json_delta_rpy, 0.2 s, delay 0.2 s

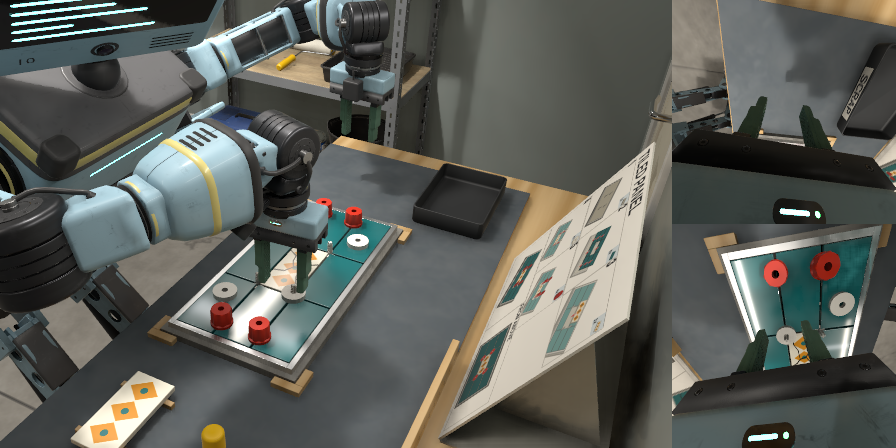R 510 -80 91, 0 0 -100, -100 -10 0, 47. L 433 348 121, 1 1 -100, 100 -8 1, 47. Base. Camera 873 -708 666, -34 76 -55, 90 44 4

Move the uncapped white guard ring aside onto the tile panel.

{"right": {"position": {"x": -0.4, "y": 5.2, "z": -0.4}, "rotation": {"roll": -0.1, "pitch": 0.0, "yaw": -3.7}}}
